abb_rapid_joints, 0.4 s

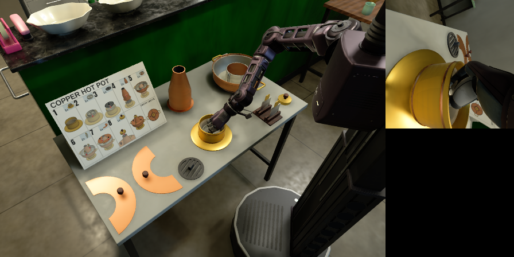R joints 55 46 -110 101 -11 -29 42, 445 -115 803, 47 -18 -87, 35 94 0, 12, tips 12 22 105, 13 57 106, 5 35 61, -8 33 54, -18 33 49. Torso joints 761. Base. Camera 328 667 1694, 17 -64 -75, -97 -26 0
MoveAbsJ [55.1,45.7,-110.0,100.9,-11.1,-29.4,41.8], vmax, fine, tool0;
g_MoveTo 11.7;
Set_thumb [12.4,21.7,104.5];
Set_index [12.7,56.9,105.7];
Set_middle [5.3,35.2,60.8];
Set_ring [-8.0,33.4,54.2];
Set_little [-18.1,32.9,49.2];
Set_torso [761.1];
Set_base [0.0,0.0,0.0];

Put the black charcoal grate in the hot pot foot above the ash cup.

MoveAbsJ [58.6,47.3,-111.4,105.1,-7.6,-31.2,39.9], vmax, fine, tool0;
g_MoveTo 12.3;
Set_thumb [12.5,21.2,104.6];
Set_index [12.0,56.6,105.7];
Set_middle [5.4,36.8,62.4];
Set_ring [-8.0,33.3,54.5];
Set_little [-18.1,32.8,49.5];
